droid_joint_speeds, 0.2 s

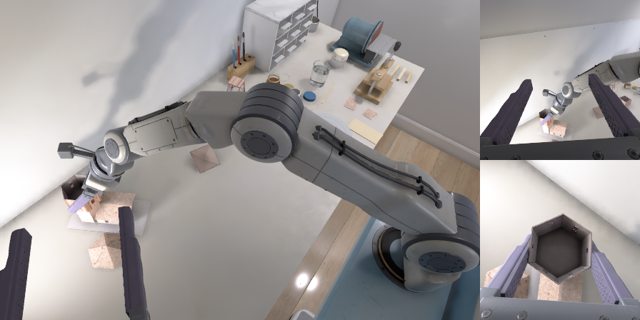R joints -19 62 67 31 18 138, 925 74 851, 48 33 -81, 56 -83 0, 69. L joints 46 -14 143 91 82 53, 615 185 1236, 80 -60 -7, -60 -80 4, 80. Torso joints 682. Camera 434 219 1530, 31 -54 -78, -80 -59 10

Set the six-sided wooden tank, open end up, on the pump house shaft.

[0.00, 0.00, 0.00, 0.01, -0.01, -0.01, 0.00, 0.00, 0.00, 0.00, 0.00, 0.00, 0.00, 0.00, 0.000]
